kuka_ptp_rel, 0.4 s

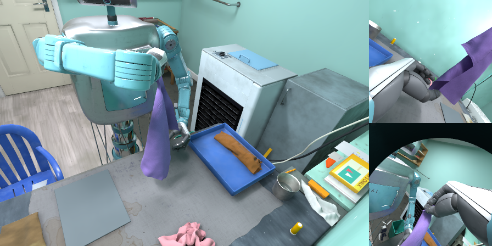R joints 114 0 -109 26 5 114 105, 440 -10 519, -47 25 -85, -49 73 48, 0, tips 11 46 123, 20 49 124, 4 55 127. L joints -8 32 -28 113 29 1 80, 408 87 165, 31 -95 -8, -95 -31 0, 28, tips 15 -25 124, 21 -69 126, 4 -68 125. Torso joints 377. Base. Camera 945 -253 814, -62 46 -64, 53 84 9

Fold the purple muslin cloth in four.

L: PTP_REL {A1 0.24, A2 -0.31, A3 -0.15, A4 -0.24, A5 -0.08, A6 -0.10, A7 -0.09}
L: GRIP(25.5)
L: SET_thumb({thumb_x 0.0, thumb_y -3.3, thumb_z -0.1})
L: SET_index({index_x 0.0, index_y 2.9, index_z -0.5})
L: SET_middle({middle_x 0.0, middle_y 1.9, middle_z -0.3})
